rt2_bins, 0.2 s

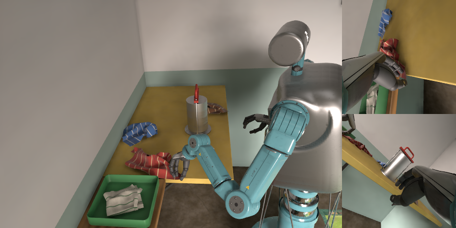R 301 -232 25, 66 10 -75, 74 11 67, 29, tips 15 25 124, 21 69 125, 4 69 125. L 492 236 19, 4 32 -95, -92 38 8, 20, tips 15 -29 124, 21 -65 126, 4 -64 125. Base. Camera 24 1076 865, 43 -76 -48, -89 -46 -8

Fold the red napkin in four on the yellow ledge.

0 128 128 128 128 128 128 177 128 128 128 128 128 128 128 128 128 128 130 130 123 122 126 195 128 130 128 128 127 127 128 126 127 128 128 128
